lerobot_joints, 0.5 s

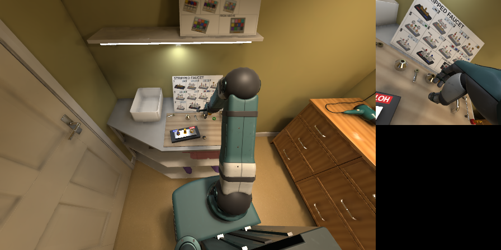R joints 13 35 113 -6 8, 615 -107 127, 4 8 -100, 94 -33 1, 25, tips 15 26 124, 24 67 125, 6 67 125. Torso joints 655. Base. Head -12 52. Camera 14 157 821, 61 -13 -78, -21 -98 0
{"j1.pos": 12.8, "j2.pos": 35.5, "j3.pos": 112.6, "j4.pos": -6.0, "j5.pos": 7.9, "grip.pos": 27, "thumb_x.pos": 15.0, "thumb_y.pos": 26.5, "thumb_z.pos": 124.5, "index_x.pos": 23.6, "index_y.pos": 67.2, "index_z.pos": 125.1, "middle_x.pos": 6.2, "middle_y.pos": 66.6, "middle_z.pos": 125.3, "t1.pos": 655.4, "forward.pos": 0.0, "left.pos": 0.0, "turn_left.pos": 0.0, "pan.pos": -12.1, "tilt.pos": 51.6}

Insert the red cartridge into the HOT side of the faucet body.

{"j1.pos": 24.5, "j2.pos": 39.3, "j3.pos": 105.7, "j4.pos": -3.2, "j5.pos": 11.2, "grip.pos": 27, "thumb_x.pos": 15.1, "thumb_y.pos": 25.8, "thumb_z.pos": 124.1, "index_x.pos": 23.8, "index_y.pos": 67.7, "index_z.pos": 125.1, "middle_x.pos": 6.3, "middle_y.pos": 67.1, "middle_z.pos": 125.3, "t1.pos": 655.4, "forward.pos": 0.0, "left.pos": 0.0, "turn_left.pos": 0.0, "pan.pos": -12.1, "tilt.pos": 51.6}
